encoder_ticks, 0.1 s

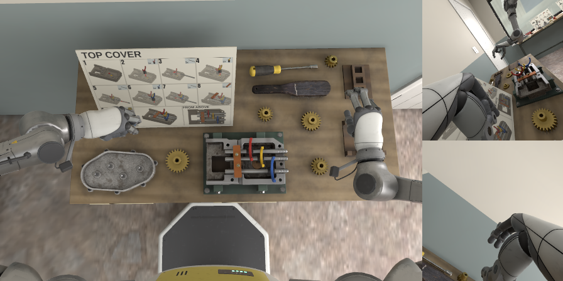R joints 59 86 -121 121 -58 -73 146, 528 -378 191, 73 0 -69, 69 1 73, 46, tips 13 19 134, 26 82 135, 7 82 136, -11 43 71. L joints 61 88 -84 136 116 -13 -43, 458 208 196, 7 -33 -94, -30 89 -34, 0, tips 22 -48 87, 19 -51 134, 6 -47 80, -11 -43 72. Torso joints 816. Base. Camera 273 -6 1051, 18 1 -98, -1 -100 -1
2715,3028,672,3427,1393,1212,3713,46,13,19,134,26,82,135,7,82,136,-11,43,71,2747,3053,1087,3590,3367,1905,1564,0,22,-48,87,19,-51,134,6,-47,80,-11,-43,72,816,0,0,2048

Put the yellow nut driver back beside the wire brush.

2702,3041,660,3415,1346,1181,3750,46,13,19,134,26,82,135,6,82,136,-11,44,70,2748,3053,1087,3590,3367,1903,1565,0,22,-48,87,19,-52,135,7,-47,80,-11,-43,71,815,0,0,2048
